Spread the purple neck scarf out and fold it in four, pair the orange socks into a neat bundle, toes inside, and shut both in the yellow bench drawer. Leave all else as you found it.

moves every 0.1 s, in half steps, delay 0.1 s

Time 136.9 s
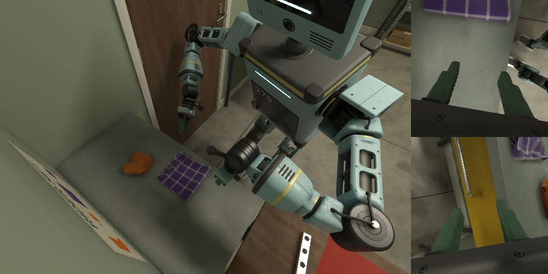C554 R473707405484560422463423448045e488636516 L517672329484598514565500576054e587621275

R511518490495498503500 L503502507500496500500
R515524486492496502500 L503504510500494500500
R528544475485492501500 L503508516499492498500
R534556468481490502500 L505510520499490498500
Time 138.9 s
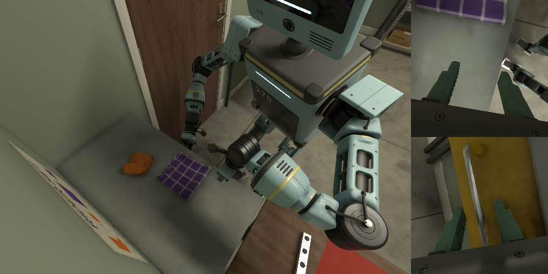C554 R478729379489548413468415457033e497670497 L518673334483598512560500580054e585623276

hold
R501500502500500500485
hold
hold
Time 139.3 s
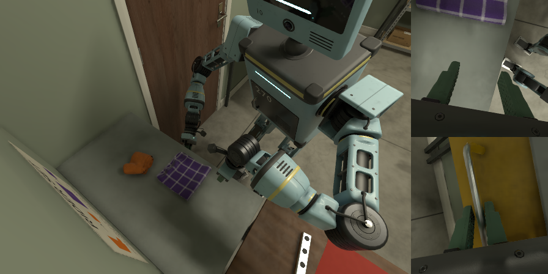C554 R478729379489548413468415457015e496670496 L518674333483598512560500580054e585623276

hold
R500500500500500500485
hold
hold
hold
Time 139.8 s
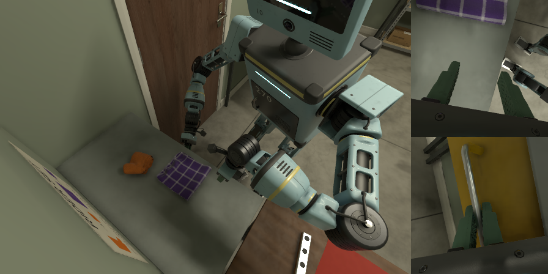C554 R478729379489548413468415458010e496670496 L518674333483598512560500580054e585623276

R503504505
R510504515
R520504528504500498500e528504526
R538504551510500493500
R551506569518500487500
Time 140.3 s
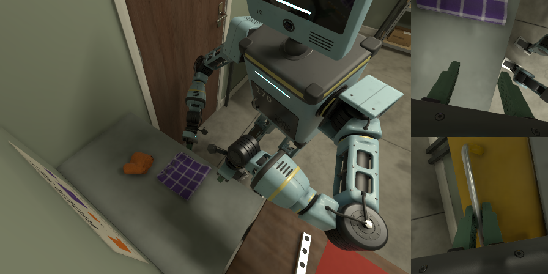C554 R481729383489549414468416457010e499670499 L518674333483598512560500580054e585623276

R557506577522500485500
R557506577522500485500
R560508578521500483500
R559508576521500483500
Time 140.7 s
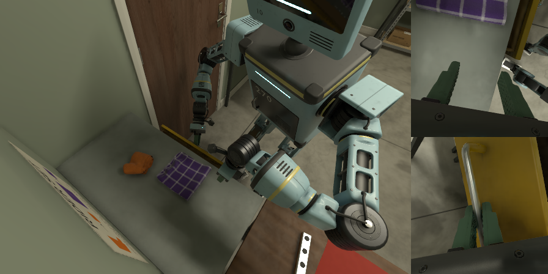C554 R492729399494562421460426445010e505665511 L518674333483598512560500580054e585623276

R560508578523500482500
R560508580523500482500
R562508579523500482500
R562508579523500482500
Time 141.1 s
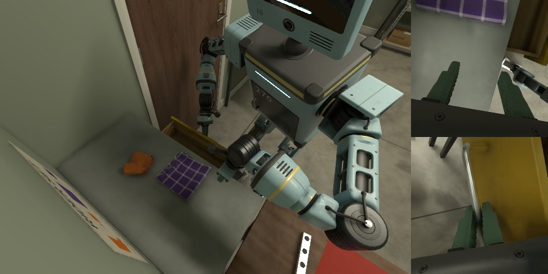C554 R504730415501573432452440435010e507655520 L518674333483598512560500580054e585623276

R562508579523500482500
R562506579522500481500
R561506577522500481500
R557506572521500483500
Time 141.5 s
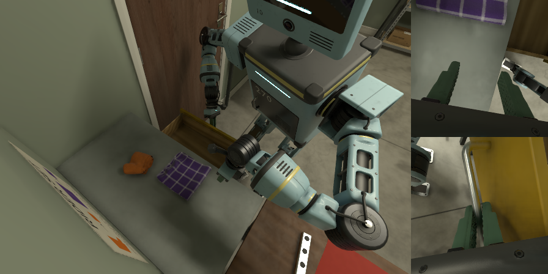C554 R516730432510582444447457427010e507643527 L518674333483598512560500580054e585623276

R547506555513500489500
R530506534
R517504516
R510504506
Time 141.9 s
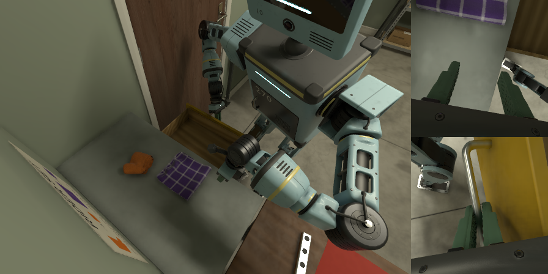C554 R523730442515585449445465425010e505635529 L518674333483598512560500580054e585623276

hold
hold
R507504501501500497510
R507504501501500497504
R502502499502500499510
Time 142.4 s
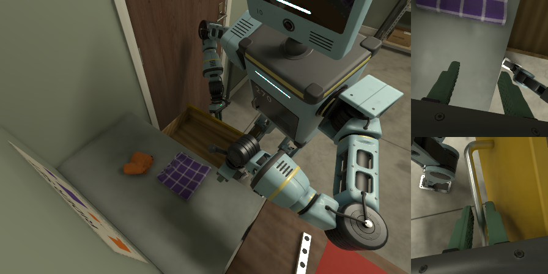C554 R524731442515585450444465424020e505634529 L518674333483598512560500580054e585623276

hold
hold
hold
R499496503503500496500
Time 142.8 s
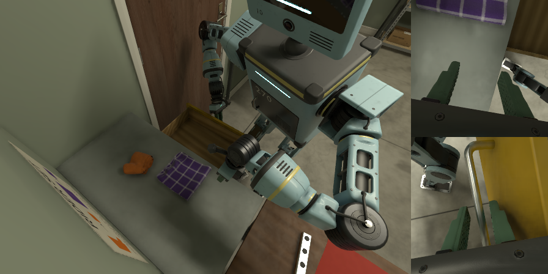C554 R524731442516585450444466424028e506635529 L518673333483598512560500580054e585623276

R493476519520500486500
R487456533536502474500
R476440529538502468500
R468432517532500469500
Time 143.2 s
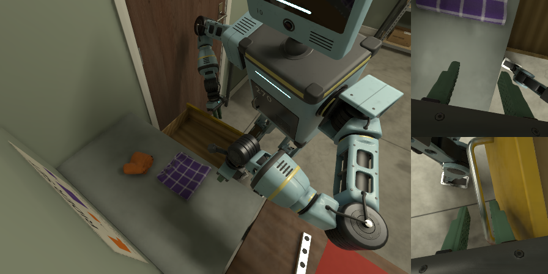C554 R522724447527590466440488421028e500629527 L518673333483598512560500580054e585623276

R461426503528500471500
R453422489528500471500 L497502499
R445426464521500479508 L484506494503500501500
R441438433e492592470 L468510489505500502500
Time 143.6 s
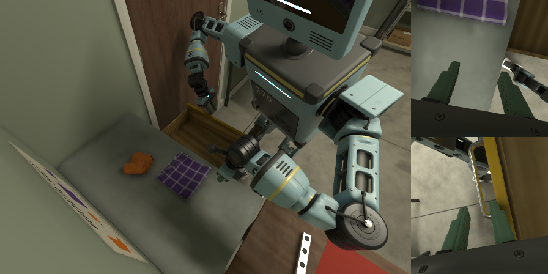C554 R513708447546588485441517421028e495625525 L518674333483598513560500580054e585623276

R439450414501500502511 L458512487506500504500
R437456406498500505500 L456514486506500504500
R436456404498500505507 L455516484506500504500
R438456403500500504500 L456514486506500504500
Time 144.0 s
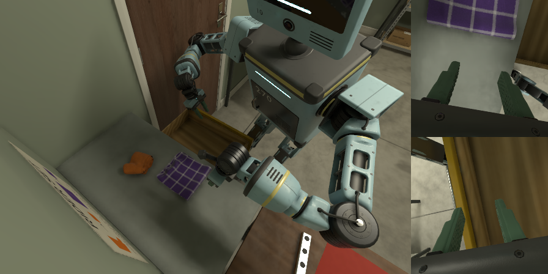C554 R499697428546588486442518421049e492646514 L509677330481597517560497580054e583625277

R438460403500500504506 L458514487506500504500e486504507
R441466404498500505500e451520397 L461514488507500505500
R445474404498500505500e451498403 L462512490506500504500
R450482404498502505500e455488406 L466512490504498503500
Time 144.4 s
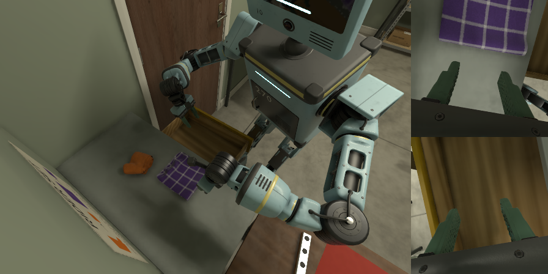C554 R486688407543589486441516420056e481657491 L499680327479595522560495580054e579627279

R452492405e461484410 L469510491504498503500
R453498407497500504500 L472512493504500503500
R454502404 L472510493
R457504405498500505500 L473512495503500501500
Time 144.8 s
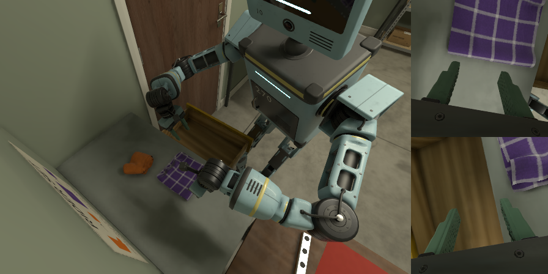C554 R475686386540590486441514420056e473654470 L493682326477594525560493580054e576629281

R455506406 L473512495504500503503
R455506406497500504500 L475512494
R455506406498500505500 L475512494503500501500
R455506406498502505500 L475510494503500501500
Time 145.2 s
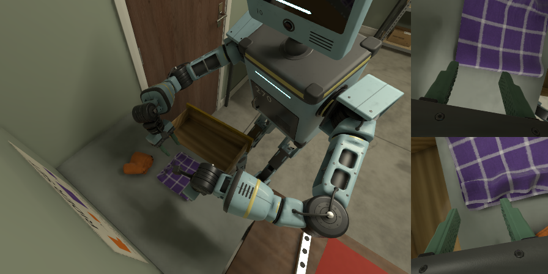C554 R465687365538591485441512420056e471651448 L487685325476594526560492580057e573630284

R459506411497502504500 L476510496504500503500
R463506422497500504500 L478510495
R466504430497500504500 L480508496
R478504453 L488504497501500502500
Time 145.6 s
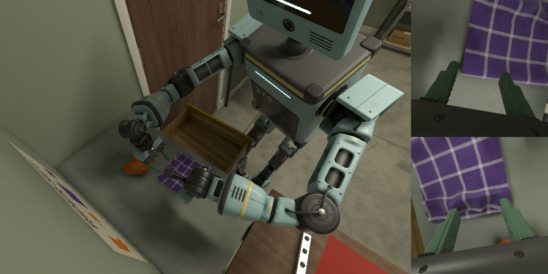C554 R457688347536592485441510420056e474643425 L482687323476593529560491580057e569632286

R491504482
hold
hold
hold
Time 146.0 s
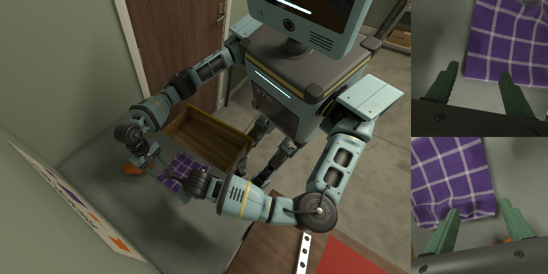C554 R455688343535592484441509420056e476638417 L481687323475592529560491580057e568633287

hold
L500500500
R500502500
hold
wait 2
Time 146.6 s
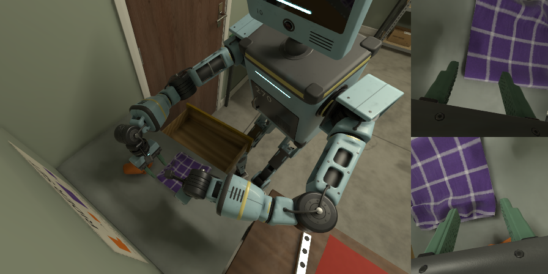C554 R455688343535592484440509420056e476638417 L481687323475592529560491580057e568633287

R511530490499496498500 L501530502502496504500
R518558482496494495500 L502558504504492505500
R513566485 L503566501504494503500
R504554494499498498500 L500554500
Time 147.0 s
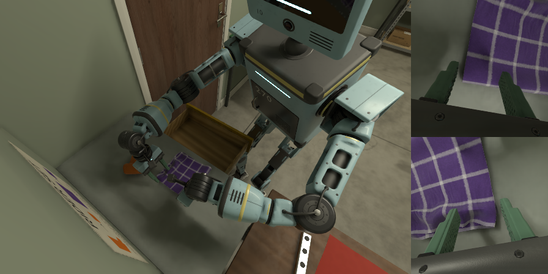C554 R457696340538591483443509418056e479640414 L481696324472591530557491582057e570636287

R502542499 L501542502
R501526502500500500482 L503528501500500500481
R503516505 L504514505502500499500
R506514513505500497473 L506514508504500498463
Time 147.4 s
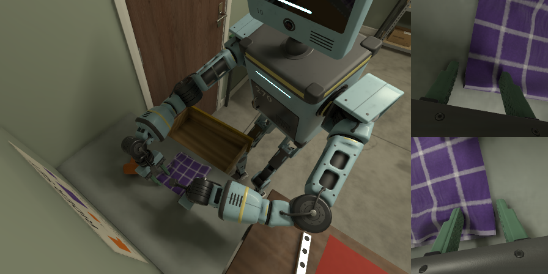C554 R457703340538591483443508418040e482640410 L481702323471591530557492582049e570641288

R510514517 L512512516505500496500
R514514520509500496490 L515512522505502493490
R511514519509500496490 L512512516505500493490
R510514515507500497492 L510512515504500494491
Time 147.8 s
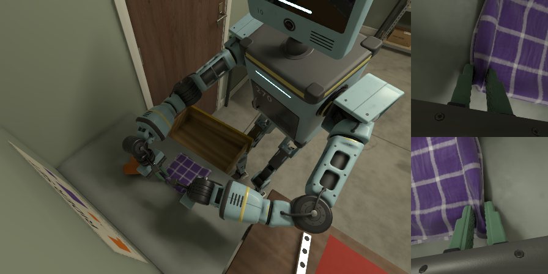C554 R459703342539591485444511418011e481642412 L482702326472591532557488582012e571641288

R505514511504500498495 L505512506503500496495
L504512505501502497495
hold
hold
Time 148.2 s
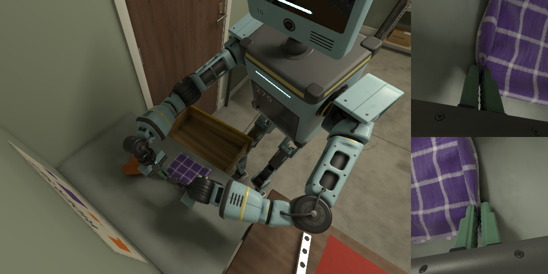C554 R460703343540591486444513418007e481643413 L483702327473590534557487581005e571642288

hold
hold
L504514500501500497490
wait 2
L504514498498500496500
L504512498
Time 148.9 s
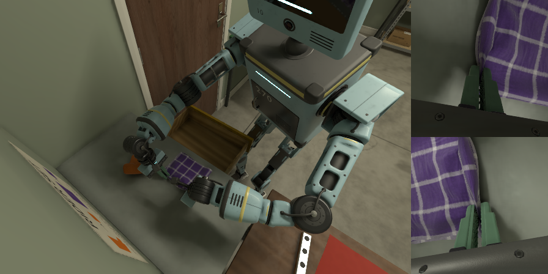C554 R460703343540591486444513418007e481643413 L483702327473590534557486581004e571642288

R502498508499502503500 L505498502496500500500
R504478513495502504500 L510478506491502504500
R506460517492502506500 L509460509489504505500
R510446520488504508500e477520567 L511446513487504506500
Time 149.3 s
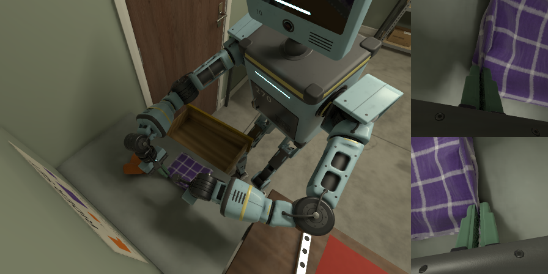C554 R460700344538591484443510418005e478646419 L484699328471591530558491581004e572641287

R514432524488504508500e477516569 L515434517488504508500
R517418532490504507490 L519422526492502506500
R523412538 L524416535e500454487
R525410543 L525414539498500501500
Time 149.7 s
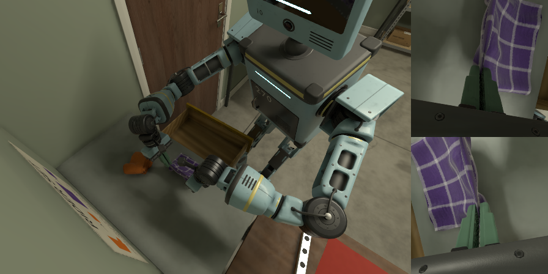C554 R464684350533591475440500420004e473649434 L487683333467591525559500581004e573633284

R526412545 L527416542
R529420551e481474543 L530424548
R532434558e479470552 L533438555
R537452564e480472565 L538456561
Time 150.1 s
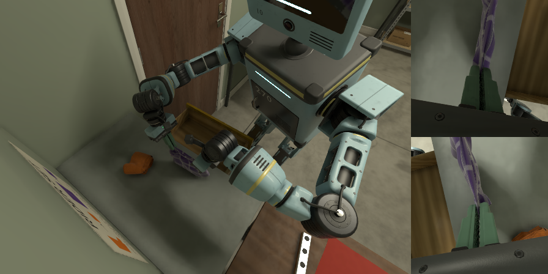C554 R471666360533591475440500420004e469645443 L494665343466591524559501581004e573624282

R544472572e483478575 L544474570
R546482578 L547486575
R550490580 L548492577
R551490582 L550492576
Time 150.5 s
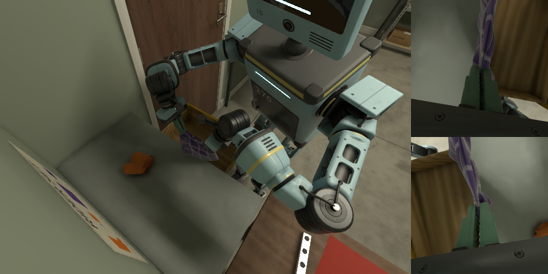C554 R480661375533591475440500420004e466641458 L503660359466591524559500581004e569620284

R551490582 L551494578
R541492567501498502500 L541494562
R522498536 L522498532
R505500511502500499500
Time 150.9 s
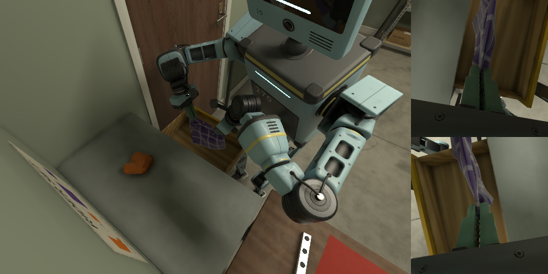C554 R490659390532591475441499419004e467641474 L513658373466591524559500581004e562619289

hold
L499500498499500498500
hold
hold
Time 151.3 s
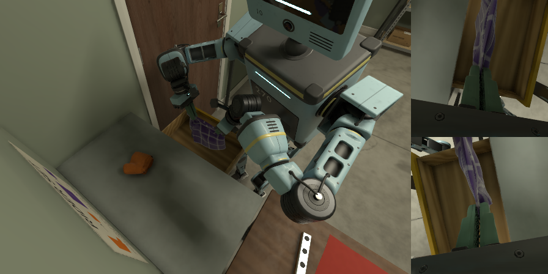C554 R490659390533591476441500419004e467641475 L513659373467591524559500581004e561619290

hold
hold
hold
hold
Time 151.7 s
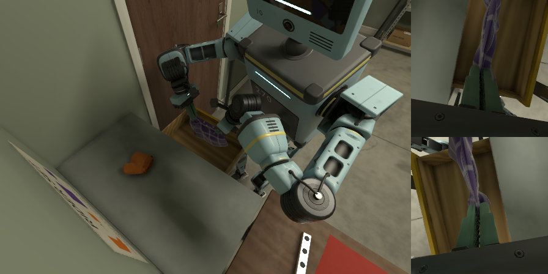C554 R490659391533591476441500419004e467641475 L513659373467591524559500581004e561619290

hold
hold
hold
hold
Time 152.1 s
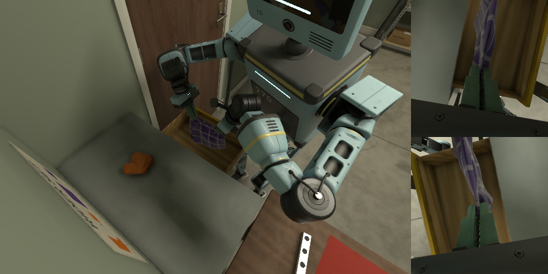C554 R490659391533591476441500419004e467641475 L513659373467591524559500581004e561619290

hold
hold
hold
hold
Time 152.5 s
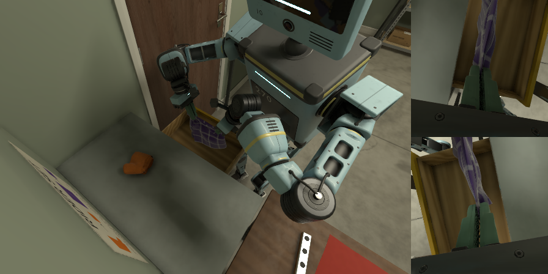C554 R490659391533591476441500419004e467641475 L513659373467591524559500581004e561619290

hold
hold
hold
hold
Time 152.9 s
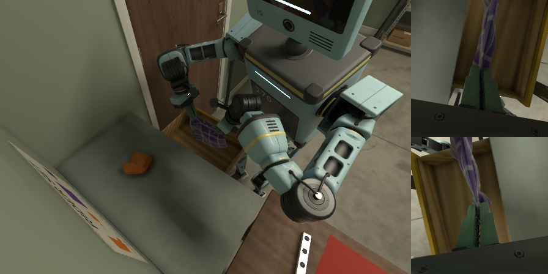C554 R490659391533591476441500419004e467641475 L513659373467591524559500581004e561619290

hold
hold
hold
hold
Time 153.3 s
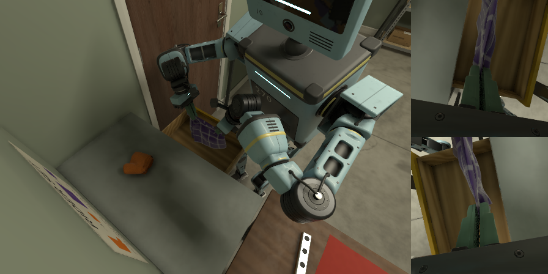C554 R490659391533591476441500419004e467641475 L513659373467591524559500581004e561619290

hold
hold
hold
hold
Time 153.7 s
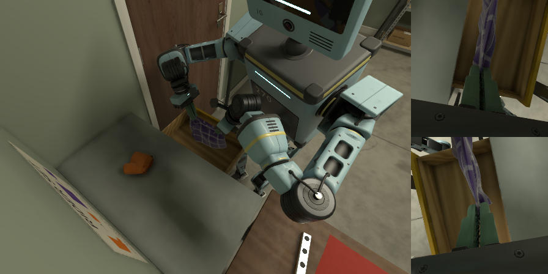C554 R490659391533591476441500419004e467641475 L513659373467591524559500581004e561619290

hold
hold
hold
hold
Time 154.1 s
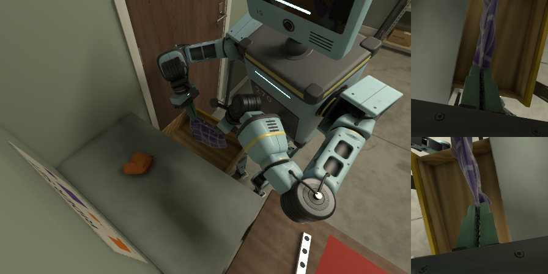C554 R490659391533591476441500419004e467641475 L513659373467591524559500581004e561619290

R519530526507500497500 L521530525506500495500e495516507
R539560554514500491500 L541562553513500489500e490542516
R545572567517500490500 L550572567514500489500
R545570565517500490500 L550570567516502488500
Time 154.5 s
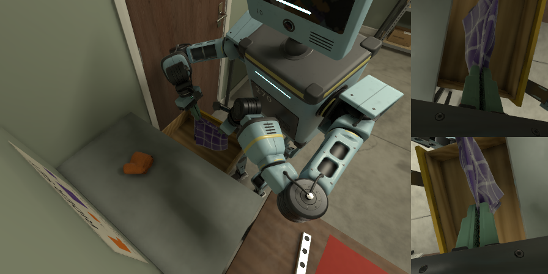C554 R495668398537591482441508420004e469643480 L518667381471591530559492580004e560624292

R546572562517500490500 L550574563515502486500
R545570561515500490500 L546574560515500486500
R537572553512500492500 L540574552511500490500
R527576542508500494500 L533576542508500494500e505558524
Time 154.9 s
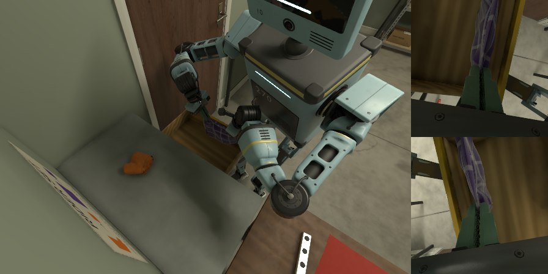C554 R505684411544590492442522421004e475647491 L528683394480589540558478578004e559639297

R519578531505500497500 L524578531e510550520
R510578517 L515580517
R493578495494500505500 L499578494494500505500
R478576473486500511500 L484578472486500511500
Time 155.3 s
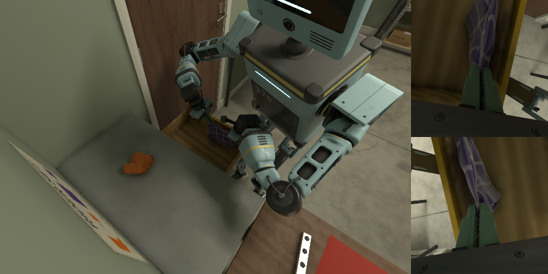C554 R509701416546589494442525422004e480650497 L532700399481589542558476578004e561650302

R468572460480500514500 L472574460480500514500
R463570456476500516500 L469572453478500515500e506510499
R460568453476500518500 L465570450476500518500e504508500
R458564449473500522500 L463566447474500519500
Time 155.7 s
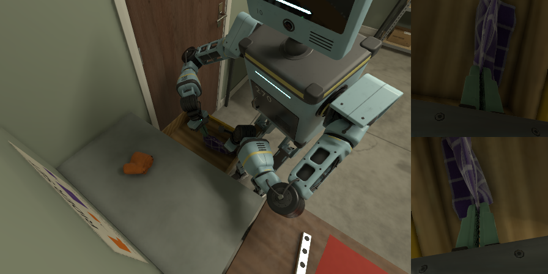C554 R503717408537591481441507419004e484657496 L525716391471591529559494580004e564655302

R456562446472502525500 L462564445472500520500
R457560447474502524500 L462562445471500518500
R464550457478500519500 L469552455476500516500
R472540469483500515510 L479542466481500511510
